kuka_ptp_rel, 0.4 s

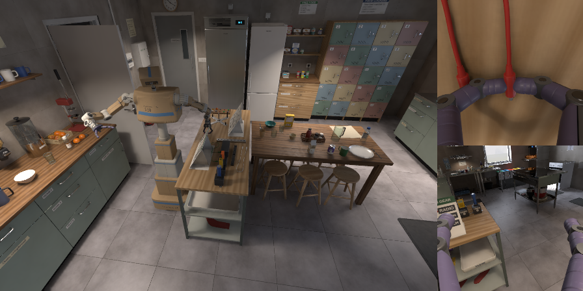R joints 20 53 8 87 -71 37 136, 440 -314 440, 44 90 -7, 89 -45 -13, 126, tips 0 -74 146, 0 74 147. L joints -48 35 -104 37 63 -13 14, -301 437 -3, 12 3 -99, -18 98 0, 5, tips 0 11 128, 0 -11 128. Torso joints 717. Base. Camera 1794 831 1324, -81 -10 -58, -11 99 -2

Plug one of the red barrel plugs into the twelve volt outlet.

L: PTP_REL {A1 -0.29, A2 8.41, A3 -1.32, A4 14.51, A5 4.03, A6 -1.62, A7 -1.89}
L: GRIP(0.0)
L: SET_thumb({thumb_x 0.0, thumb_y -1.0, thumb_z 0.0})
